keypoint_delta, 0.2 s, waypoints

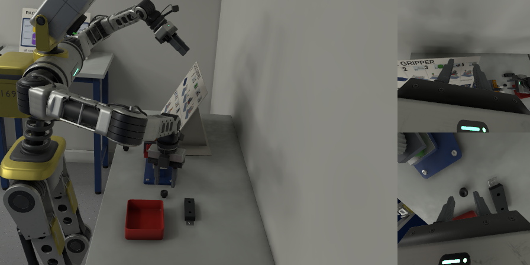R -45 763 1250, 0 100 0, 98 0 -20, 44. L -18 432 1667, 75 64 -14, -19 0 -98, 45. Base. Camera 821, 4 42 91, 100 -8 0

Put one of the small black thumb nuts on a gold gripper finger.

R499518500 L500500500 B500500500
